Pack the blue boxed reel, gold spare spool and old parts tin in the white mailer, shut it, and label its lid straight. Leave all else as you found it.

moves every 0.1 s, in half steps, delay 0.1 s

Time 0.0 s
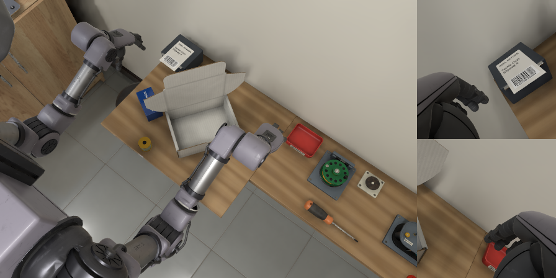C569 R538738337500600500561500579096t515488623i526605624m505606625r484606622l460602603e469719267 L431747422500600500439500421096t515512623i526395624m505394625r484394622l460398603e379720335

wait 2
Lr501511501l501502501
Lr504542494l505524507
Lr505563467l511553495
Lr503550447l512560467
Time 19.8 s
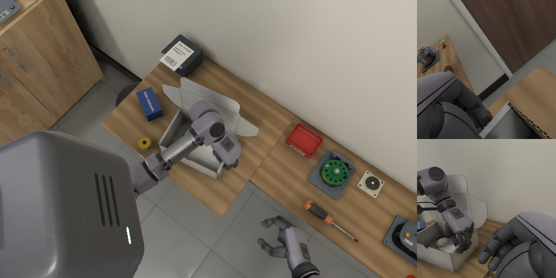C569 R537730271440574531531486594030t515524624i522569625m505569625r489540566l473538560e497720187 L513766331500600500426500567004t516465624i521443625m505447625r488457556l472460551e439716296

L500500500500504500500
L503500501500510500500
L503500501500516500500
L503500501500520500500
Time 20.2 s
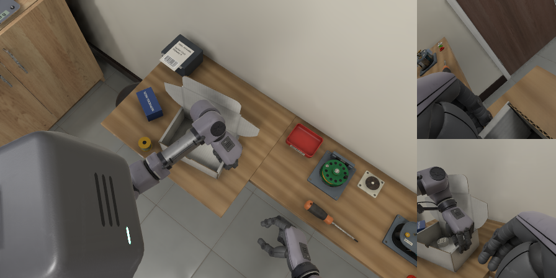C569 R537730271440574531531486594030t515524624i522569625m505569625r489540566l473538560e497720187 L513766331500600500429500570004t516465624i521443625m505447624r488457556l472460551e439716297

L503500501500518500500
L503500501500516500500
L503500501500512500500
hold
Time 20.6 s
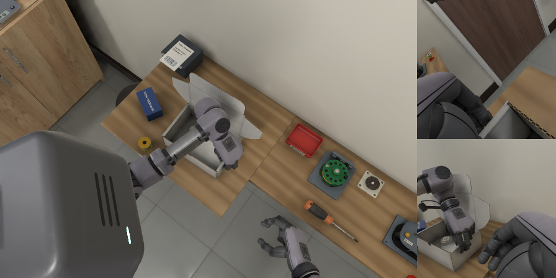C569 R537730271440574531531486594030t515524624i522569625m505569625r489540566l473538560e497720187 L513766331500600500437500578005t516465624i521443626m505447624r488457556l472460551e442714299

hold
Lt498486495m500503498
Lt499493498i500505498m500502499
Lt500501500i500499500m500501500
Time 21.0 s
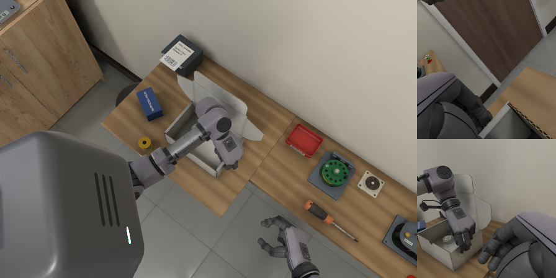C569 R537730271440574531531486594030t515524624i522569625m505569625r489540566l473538560e497720187 L514766331500600500439500579005t516465624i521443625m505447624r488457556l472460551e443713300

Lm500499500
Li500499500
Lt500501500i500499500m500499500
Li500498500m500498500
Lt499505500i501494500m500494500r500501501l500500501
Lt499509500i501491500m500488500r500502505l500501504
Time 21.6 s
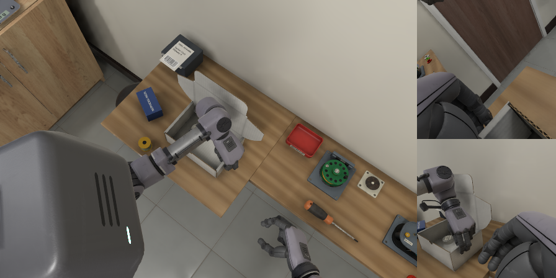C569 R537730271440574531531486594030t515524624i522569625m505569625r489540566l473538560e497720187 L514766331500600500439500580010t517467624i522440626m505444625r488457556l472460551e443713300

Lt499511500i501490499m500486500r500503506l500501504
Li501493500r500502506l500501505
Lt499503500r500501505l500501504
Ll500501503
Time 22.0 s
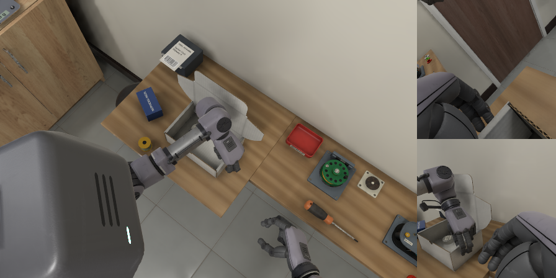C569 R537730271440574531531486594030t515524624i522569625m505569625r489540566l473538560e497720187 L514766331500600500439500580033t515478624i523430625m505430625r489460563l473461556e443713300

Lm500499501r500500502l500501502
Lr500500501
Lr500500501
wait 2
L499484498
L497458499i500499500
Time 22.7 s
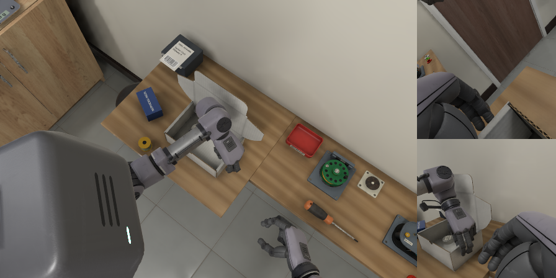C569 R537730271440574531531486594030t515524624i522569625m505569625r489540566l473538560e497720187 L514766331500600500439500580034t515478624i523429626m505429626r489460566l473462559e443713300

L478446506500496500500t500503501i500496500m500496500
L447448516500492500500t500507501i501493500m500493500
L416462522500488500500t500510500i501490500m500490500
L399478525498486501500t500511500i501489500m500489500
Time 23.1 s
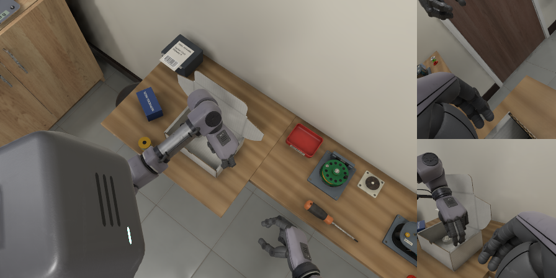C569 R537730271440574531531486594030t515524624i522569625m505569625r489540566l473538560e497720187 L506755333501600500436500577044t515483625i523424626m505423626r489460566l473462559e438716299

L392488529498482501500t500510500i501490500m500490500
L389492531498482501500
L391494530498482501500
L393498531500480500500
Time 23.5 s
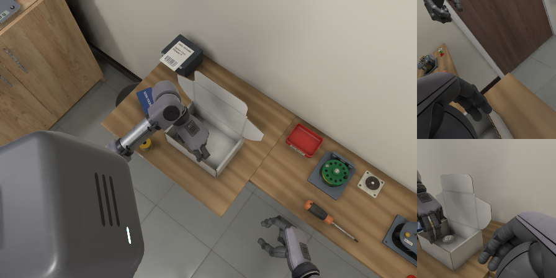C569 R537730271440574531531486594030t515524624i522569625m505569625r489540566l473538560e497720187 L484752339500600500427500569066t515494625i524412626m505412626r489460566l473462559e414721305

L392504532500478500500
L394512533498476501500
L398516535498472501500
L403522537500472500500
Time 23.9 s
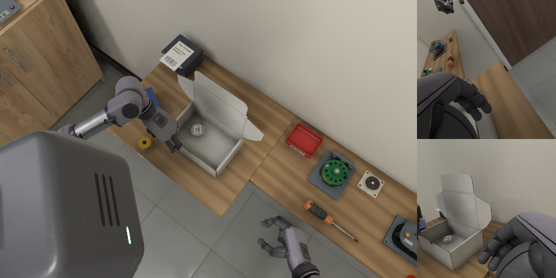C569 R537730271440574531531486594030t515524624i522569625m505569625r489540566l473538560e497720187 L461753346500600500416500555067t515494625i524412626m505412626r489460566l473462559e380714316

L418524530500474500500
L438520524500478500500
L461514516499486498500
hold
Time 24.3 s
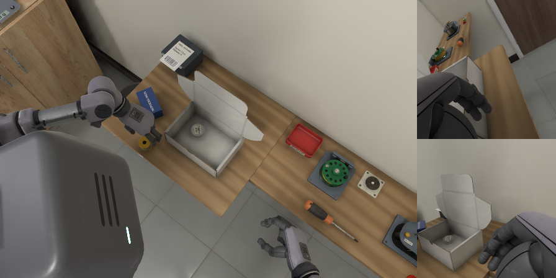C569 R537730271440574531531486594030t515524624i522569625m505569625r489540566l473538560e497720187 L446757351499600500409500541068t515494625i524412626m505412626r489460566l473462559e355695325

hold
L502500499
hold
L498516501
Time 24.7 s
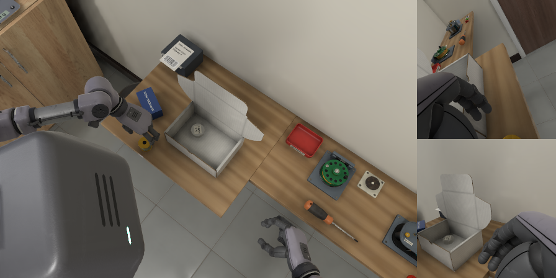C569 R537730271440574531531486594030t515524624i522569625m505569625r489540566l473538560e497720187 L444758352500600499408501539068t515494625i524412626m505412626r489460566l473462559e353692326

L500540500t500502500i500499500
L501558497t500499500i500503500m500504500
L502564496t500495500i499506500m500507500
L502560499t501491500i499510500m500510500
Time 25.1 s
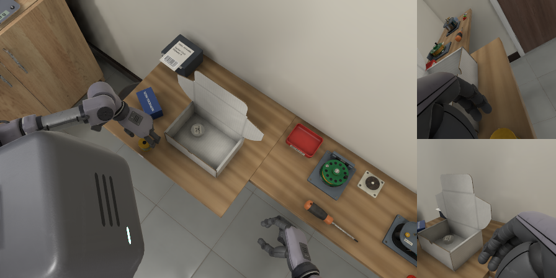C569 R537730271440574531531486594030t515524624i522569625m505569625r489540566l473538560e497720187 L444765352500600499408501539068t514495625i524412626m505413626r489460566l473462559e356699321

L500544500t500491500i499510500m500511500
L500528500t500491500i499511500m500511500
L500512500t500491500i499511500m500511500
Lt500490500i499511500
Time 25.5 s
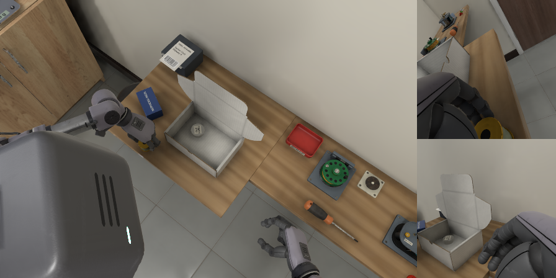C569 R537730271440574531531486594030t515524624i522569625m505569625r489540566l473538560e497720187 L444776351500600499408501539041t515484625i523427626m505428626r489460566l473462559e362706315

Lt500490499i499506499m500506499
Lt500497499i500503499m500503499
Lt501490497i500506498m500506497r500500498l500500499
Lt502484496i499509498m500509497r500500497l500500497
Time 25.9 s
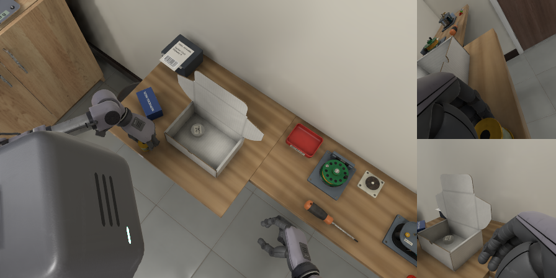C569 R537730271440574531531486594030t515524624i522569625m505569625r489540566l473538560e497720187 L444776351500600499408500539034t514481625i522431626m505432626r489460566l473462559e362706315

Lt502481496i499509498r500500497
Li499510498m500509497r500500497l500500498
L501484502r500500497l500500498
L501458502r500500497l500500498
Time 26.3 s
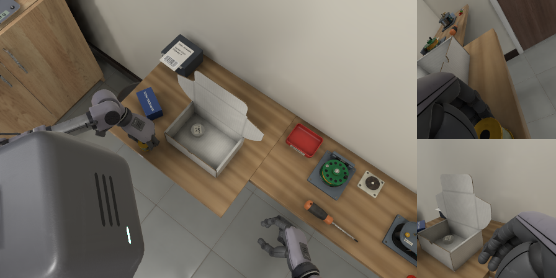C569 R537730271440574531531486594030t515524624i522569625m505569625r489540566l473538560e497720187 L444775351500600499408500539032t515480624i522432626m505433625r489460562l473462556e362706315

L508434502500502500500
L523418503500506500500r500499497l500499498
L546414504500512500500
L566418506500518500500
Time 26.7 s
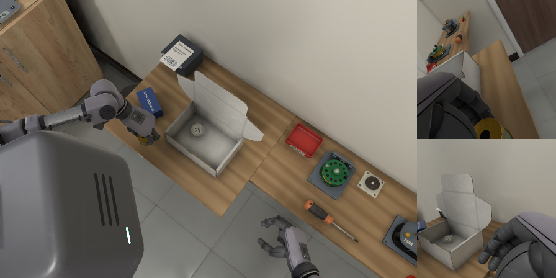C569 R537730271440574531531486594030t515524624i522569625m505569625r489540566l473538560e497720187 L446763352500600500409500540032t515480624i522432626m505433625r489460559l473462554e358700321

L582438506500520500500r500499498l500499498
L599458504500520500500
L607484501500518500500
L606506500500516500500r500499499l500499499
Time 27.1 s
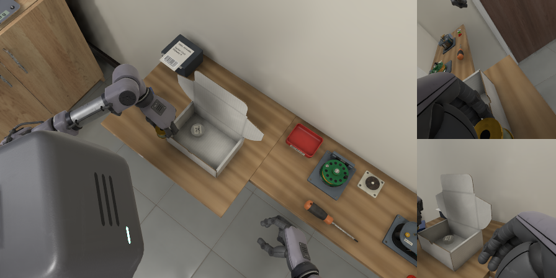C569 R537730271440574531531486594030t515524624i522569625m505569625r489540566l473538560e497721187 L466749353500600500416500554032t515480624i522432626m505433625r488458556l472460551e377709323

L589514498500512500500
L572514498500510500500
L543510499
L516504500
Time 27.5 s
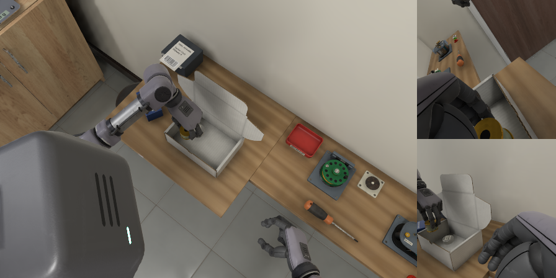C569 R537730271440574531531486594030t515524624i522569625m505569625r489540566l473538560e497720187 L482751353500600499420501561032t515480624i522432626m505433625r488457555l472460551e406717318

hold
hold
L500504500
L500520500
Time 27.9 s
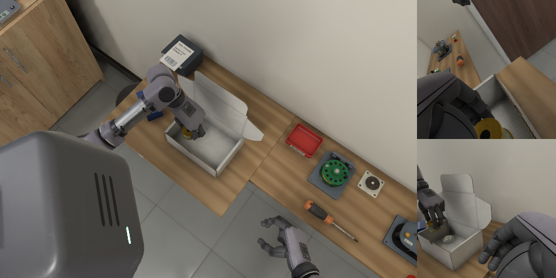C569 R537730271440574531531486594030t515524624i522569625m505569625r489540566l473538560e497720187 L484752353500600500421500561032t515480624i522432626m505433625r488457555l472460551e409717317

L500540500
L499560498
L500570500
L500570500
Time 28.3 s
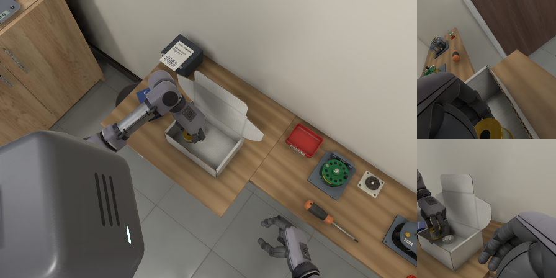C569 R537730271440574531531486594030t515524624i522569625m505569625r489540566l473538560e497720187 L484762353500600500421500561032t515480624i522432626m505433625r488457555l472460551e410718315

L500560500
L500546500
L500530500t501486497i499507498m500506498
L500516500t500495499i500502499m500502499
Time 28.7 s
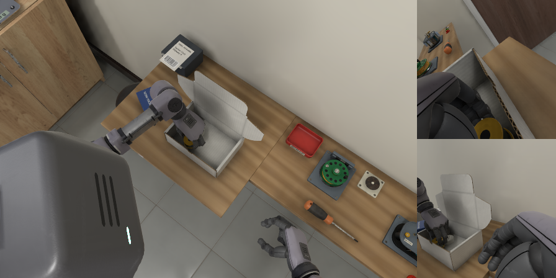C569 R537730271440574531531486594030t515524624i522569625m505569625r489540566l473538560e497720187 L484773353500600500421500561032t515480624i522432626m505433625r488457555l472460551e412719313

L500506500t500501500i500499500m500499500
hold
Lt500501500i500499500m500499500
Li500499500m500499500
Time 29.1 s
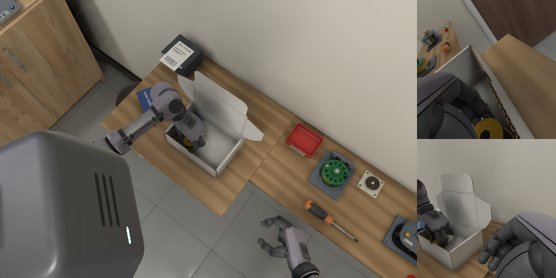C569 R537730271440574531531486594030t515524624i522569625m505569625r489540566l473538560e497720187 L484775353500600500421500561035t515482624i522431626m505431626r488457555l472460551e412719313

Lt500503500i500497500m500497500
Lt500506500i501492500m500492500r500501503l500501502
Lt500508500i501489500m500489500r500501505l501502505
Lt500507500i501490500m500490500r500501505l501503506
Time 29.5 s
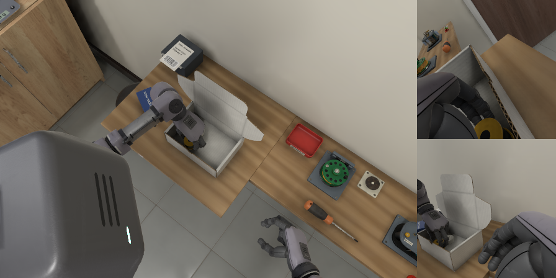C569 R537730271440574531531486594030t515524624i522569625m505569625r489540566l473538560e497720187 L484775353500600500421500561046t515486624i523425626m505425626r488458557l472460552e412719313

Lt500504500r500501506l500502505
Lt501500500r500501505l500500504
Lr500501504
hold
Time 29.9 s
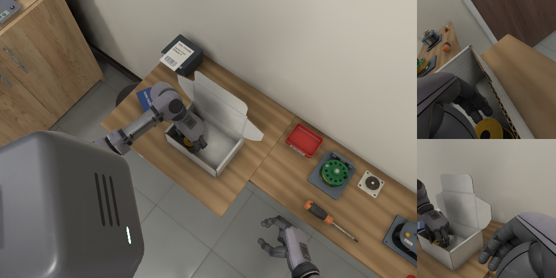C569 R537730271440574531531486594030t515524624i522569625m505569625r489540566l473538560e497720187 L484775353500600500421500561058t515490624i524417626m505418626r489460564l473462558e412719313

Lt500499500r500500501l500500501
Lr500500501
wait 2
L500474500
L500448500
L498428504
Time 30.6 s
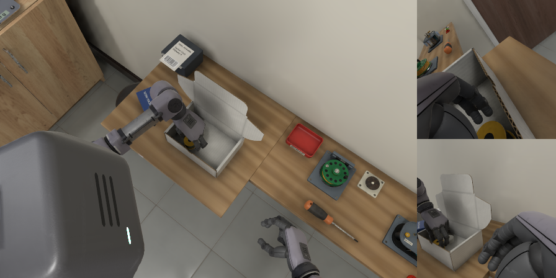C569 R537730271440574531531486594030t515524624i522569625m505569625r489540566l473538560e497720187 L484773353500600500421500561057t515489624i524417626m505418626r489460566l473462560e412719313

L492420507501496502500t500502500i500498500m500498500
L482424517503484501500t500505500i500495500m500494500
L470434528504474500500t500508500i501492500m500491500
L461458536504470500500t500510500i501490500m500490500
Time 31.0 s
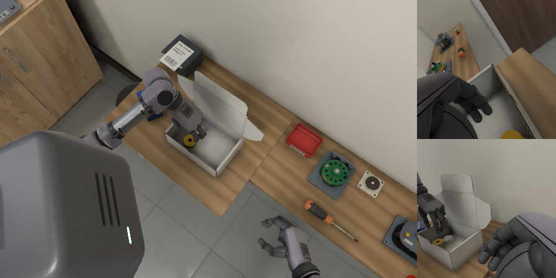C569 R537730271440574531531486594030t515524624i522569625m505569625r489540566l473538560e497720187 L482755356500600502416499555063t515492624i524414626m505414626r489460566l473462560e407718316

L460480539506466499500t500509500i501492500m500492500
L458496540506464499500
L458502540506464499500
L458504540506464499500
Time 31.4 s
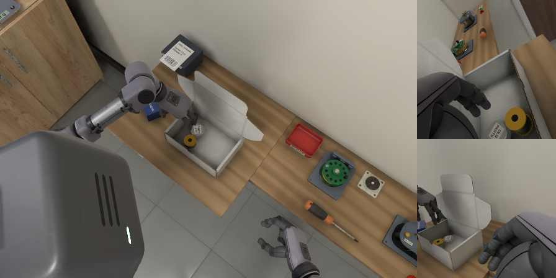C569 R537730271440574531531486594030t515524624i522569625m505569625r489540566l473538560e497720187 L474751363500600506406498535082t515502624i525405626m505405626r489460566l473462560e392715320

L458506540509464500500
L458508540509466500500
L458508540508466498500
L459506542506464499500
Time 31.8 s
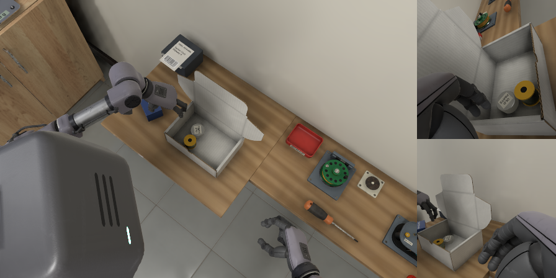C569 R537730271440574531531486594030t515524624i522569625m505569625r489540566l473538560e497720187 L464752373498599511400497506083t515503624i525404626m505404626r489460566l473462560e379711322

L458506540507464501500
L458506540509464500500
L458508540509464500500
L460508539507466501500
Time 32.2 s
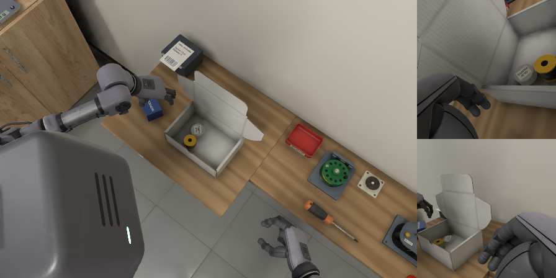C569 R537730271440574531531486594030t515524624i522569625m505569625r489540566l473538560e497720187 L455753382495599515402498479083t515503624i525404626m505404626r489460566l473462560e369707322

L462506538507468501500
L469504531506472499500
L478504522504480500500
L490502510503490501500
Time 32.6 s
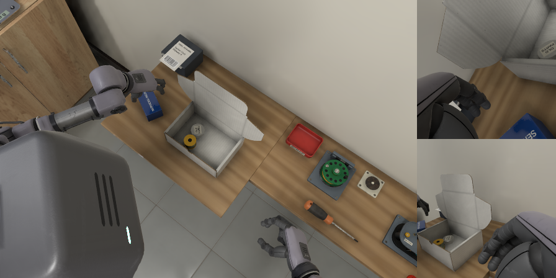C569 R537730271440574531531486594030t515524624i522569625m505569625r489540566l473538560e497720187 L447755389492598518409500458083t515503624i525404626m505404626r489460566l473462560e365704322

hold
hold
L498526501
L498550501t500499500m500501500
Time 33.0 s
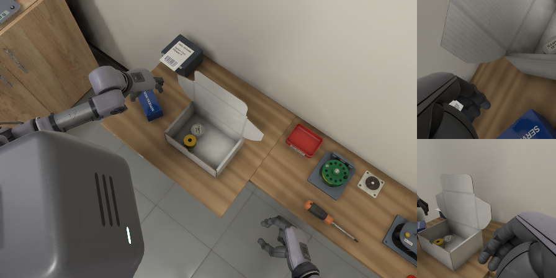C569 R537730271440574531531486594030t515524624i522569625m505569625r489540566l473538560e497720187 L446755390491598519410500456083t515503624i525404626m505404626r489460566l473462560e364704322

L500564500t500495500i500504500m500505500
L503562501t500492500i499507500m500508500
L500554500t500490500i499510500m500510500
L500542500t500489500i499510500m500510500
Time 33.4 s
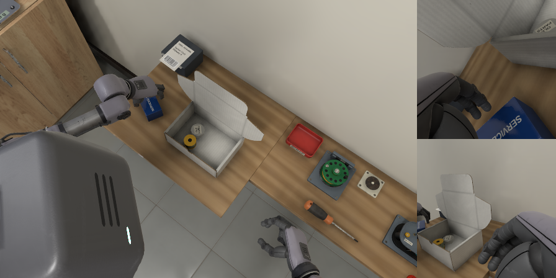C569 R537730271440574531531486594030t515524624i522569625m505569625r489540566l473538560e497720187 L446767390491598518410500456074t515498625i525408626m505409626r489460566l473462560e370710317

L500522500t500489500i499510500m500511500
Lt500490500i499510500m500511500
Lt500501500i500499500m500501500
Lt500493499i500501499m500502498r500500499l500500499
Lt501485499i500504499m500505498r500500497l500500497
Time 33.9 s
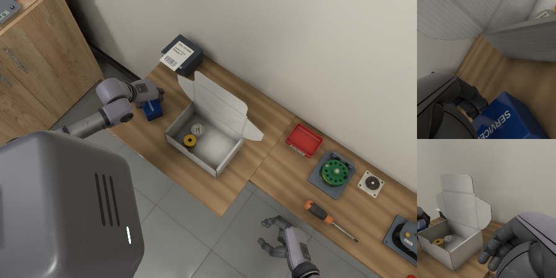C569 R537730271440574531531486594030t515524624i522569625m505569625r489540566l473538560e497720187 L446772390491598519410500456057t515491625i524419626m505419626r489460566l473462560e373712314

Lt501481498i500507499m500508498
L500500500t501483498m500509498r500500497l500500498
Lt501482498i499510499m500511498r500500497l500500498
L500496500l500500498
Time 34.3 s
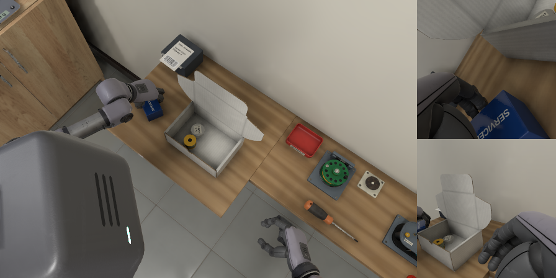C569 R537730271440574531531486594030t515524624i522569625m505569625r489540566l473538560e497720187 L446772390491598518410500456055t515488624i524418625m505418625r489460563l473462557e373712314

L500474500r500500497l500500498
L502448499500502500500l500500498
L509426492500510500500r500499497l500499498
L521414481500518500500
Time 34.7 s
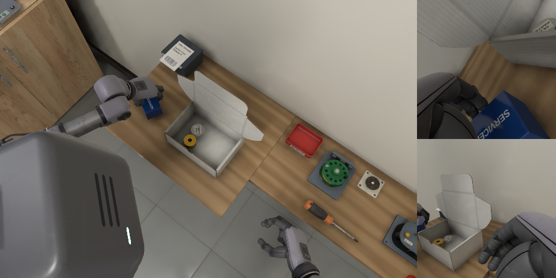C569 R537730271440574531531486594030t515524624i522569625m505569625r489540566l473538560e497720187 L446765390491598519410500457055t515489624i524419625m505418625r489460559l473462554e370710316

L534426467500528500500i499509499r500499498l500499498
L542442457500534500500
L548450454499538498500
L547456457499538498500r500499499l500499499
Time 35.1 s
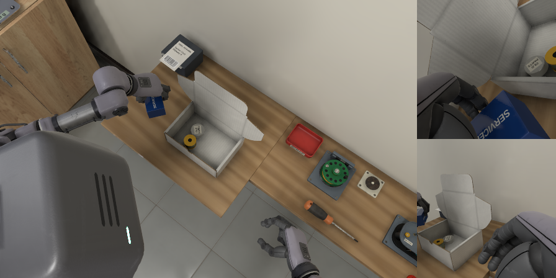C569 R537730271440574531531486594030t515524624i522569625m505569625r489540566l473538560e497720187 L454750382495598521403500477055t515489624i524419625m505419625r488459557l472461552e367706321

L549460456500538500500
L552466454498538501500
L559472455497538499500
L564480454499538498500
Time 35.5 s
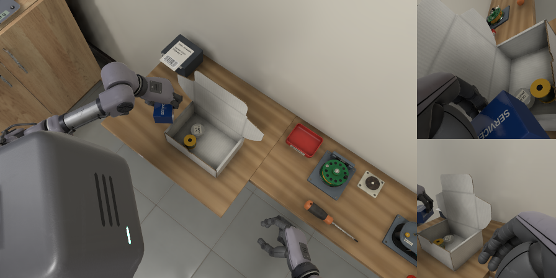C569 R537730271440574531531486594030t515524624i522569625m505569625r489540566l473538560e497720187 L465743373501598521400500505055t515489624i524419625m505419625r488458556l472460551e373708322

L568490454500536500500
L573502454500536500500
L578512455500536500500
L583520452500538500500
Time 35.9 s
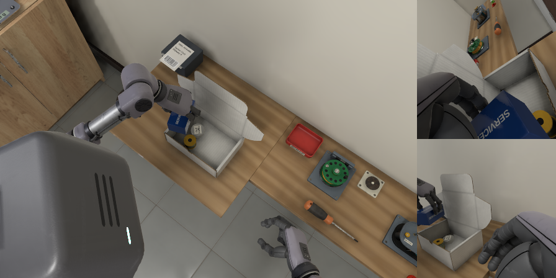C569 R537730271440574531531486594030t515524624i522569625m505569625r489540566l473538560e497720187 L478741364506598520404500529055t515489624i524419625m505419625r488458556l472460551e392716317

L585522451498538501500
L582522453498536501500
L567518464500528500500
L548514475500520500500
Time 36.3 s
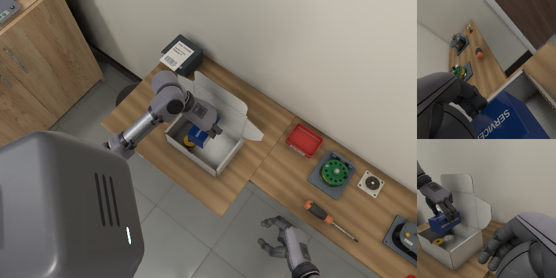C569 R537730271440574531531486594030t515524624i522569625m505569625r489540566l473538560e497720187 L498747353511598517417500556055t515489624i524419625m505419625r488458556l472460551e417720309

L524506486500510500500
hold
hold
hold
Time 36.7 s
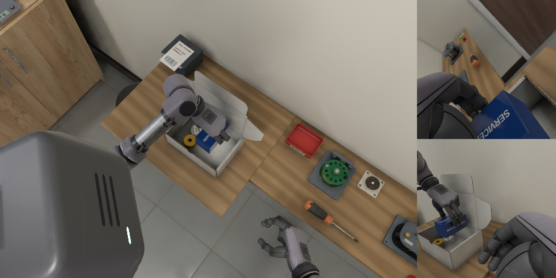C569 R537730271440574531531486594030t515524624i522569625m505569625r489540566l473538560e497720187 L503748351512598516421500561055t515489624i524419625m505419625r488458556l472460551e425719306

L498520501
L498542501
L497562499
L500570500
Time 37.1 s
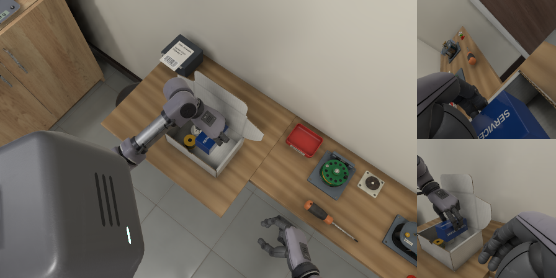C569 R537730271440574531531486594030t515524624i522569625m505569625r489540566l473538560e497720187 L502754351512598516421500561055t515489624i524419625m505419625r488458556l472460551e424719305

L500568500
L500558500
L500546500
L500532500t501486499i500506500m500508499
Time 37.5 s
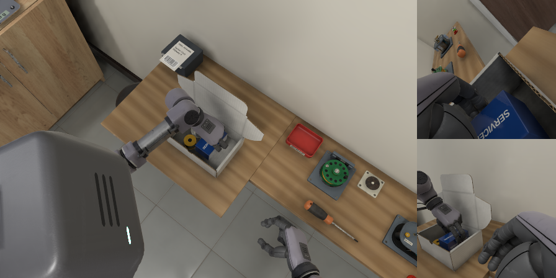C569 R537730271440574531531486594030t515524624i522569625m505569625r489540566l473538560e497720187 L502767351512598516421500561055t515489624i524419625m505419625r488458556l472460551e423720304

L500516500t500495500i500502500m500503500
Lt500501500i500499500m500499500
L500500500
Li500499500m500499500
Lt500501500i500499500m500499500
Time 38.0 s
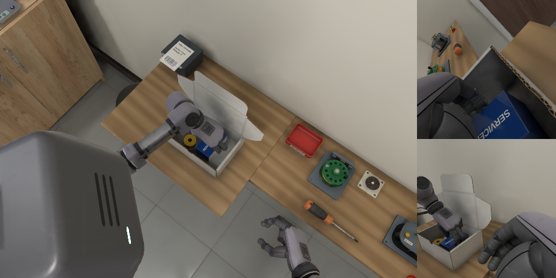C569 R537730271440574531531486594030t515524624i522569625m505569625r489540566l473538560e497720187 L502771351512598516421500561059t515491625i524417625m505417626r488458556l472460551e423720304

Lt500503500i500497500m500497500
Lt500507500i501494500m500494500r500501503l500501502
Li501493500m500493500r500501505l501502505
Lr500501505l501502506
Lr500501506l500501505
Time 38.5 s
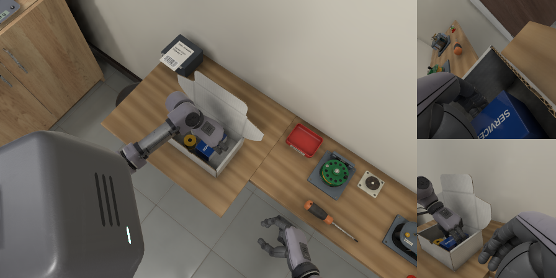C569 R537730271440574531531486594030t515524624i522569625m505569625r489540566l473538560e497720187 L502771351512598516421500561070t515496625i524411625m505411626r488459559l473461553e423720304

Lr500501505l500500503
Ll500500502
hold
Lr500500501l500500501
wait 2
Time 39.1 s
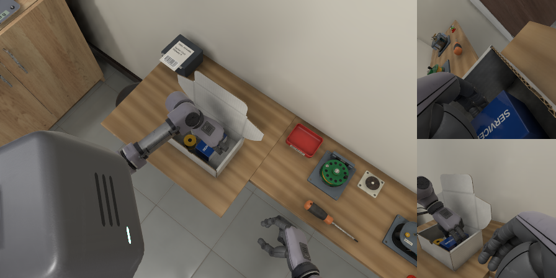C569 R537730271440574531531486594030t515524624i522569625m505569625r489540566l473538560e497720187 L502771351512598516421500561074t515498624i525409625m505409626r489460566l473462559e423720304

R509488511503506501500 L500472500
R516474523507514501500 L502444499t500499500i500502500m500502500
R525460536512522500500 L503420498497496499500t500495500i499505500m500505500
R529452543513528499500 L506408494492492498500t500492500i499509500m500508500
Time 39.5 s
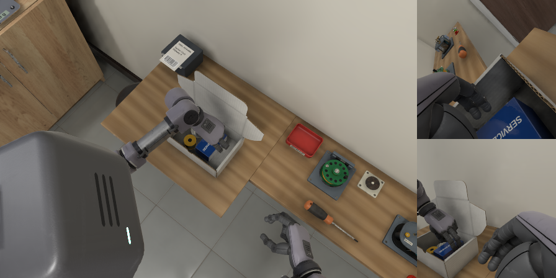C569 R539726274442572537537483591030t515524624i522569625m505569625r489540566l473538560e497720188 L503764351512598516421500561072t515497624i524410625m505410626r489460566l473462559e423720304

R532448548514532501500 L511402487484488496500t500490500i499510500m500510500
R530448549514532501500 L514404480478482494500t500489500i499511500m500511500
R530446549516532500500 L516408475473478493500t500490500i499511500m500511500
R530446549516530500500 L517416474470478492500t500490500i500505500m500505500
